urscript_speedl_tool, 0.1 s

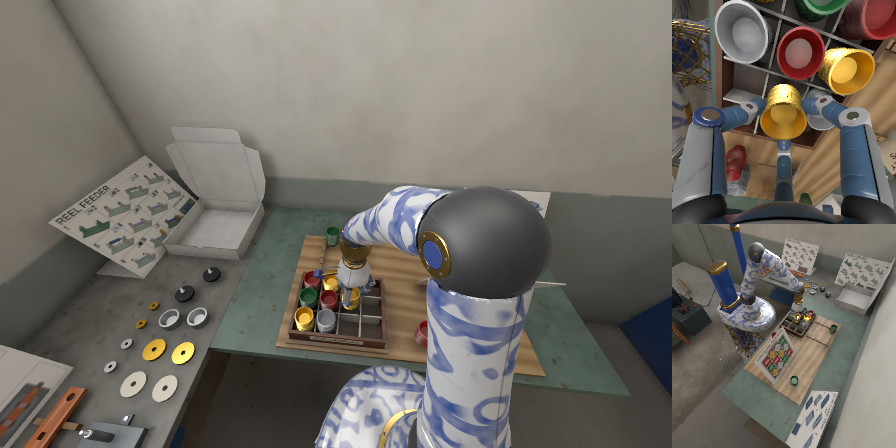R 44 621 372, -1 100 0, 32 1 95, 45, tips 0 -31 146, 27 15 146, -26 15 145. Base. Camera 1567, 0 68 73, 100 0 0

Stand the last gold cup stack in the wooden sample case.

speedl(in_tool([0.007, 0.003, 0.093, 0.00, 0.00, 0.00]), a=5)
rq_move(201)
set_thumb([0.000, 0.000, 0.000])
set_index([0.000, 0.000, 0.000])
set_middle([0.000, 0.000, 0.000])
set_base([0.000, 0.000, 0.00])
